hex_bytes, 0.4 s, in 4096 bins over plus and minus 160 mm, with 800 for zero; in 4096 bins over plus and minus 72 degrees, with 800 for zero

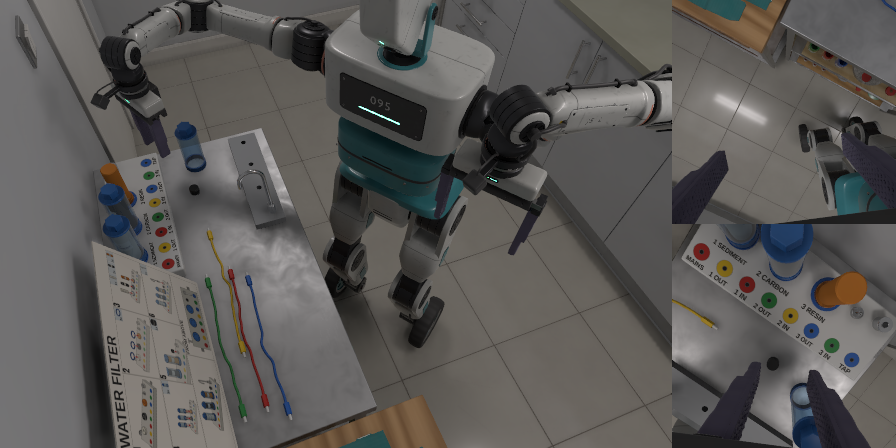R -432 907 885, 0 100 -1, -74 1 67, 52. L 243 734 520, 0 100 0, -84 0 55, 128. Base. Camera 1962, 0 81 58, 100 0 0

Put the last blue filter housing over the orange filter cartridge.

5FC8FF8387FD7FE54C973800800800800800800000800800800
